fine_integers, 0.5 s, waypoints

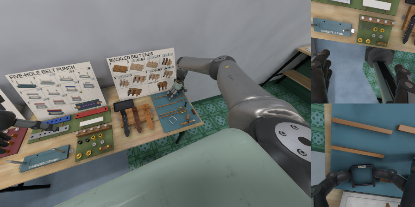R 619 -428 10, -1 1 -100, -19 98 1, 43, tips 0 -33 130, 23 96 134, 0 28 130, -23 98 133. L 400 338 347, 0 0 -100, 0 -100 0, 126, tips 0 76 145, 23 -74 147, 0 -74 147, -23 -74 147. Base. Head -22 54. Camera 123 -27 708, 54 -22 -81, -37 -93 0
61907,-42801,1042,3058,-31190,-197,4270,0,-3251,12960,2303,9646,13444,0,2789,13022,-2303,9790,13266,39954,33850,34669,-31411,1,44,12610,0,7574,14486,2303,-7403,14656,0,-7403,14656,-2303,-7403,14656,0,0,0,-3836,9427

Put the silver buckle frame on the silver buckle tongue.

61222,-42005,3681,5123,-30904,-183,2798,0,-2715,12817,2303,9197,13850,0,2211,12936,-2303,8587,14083,39961,33826,34677,-31406,0,47,12610,0,7574,14486,2303,-7403,14656,0,-7403,14656,-2303,-7403,14656,2,-2,3,-3813,9440
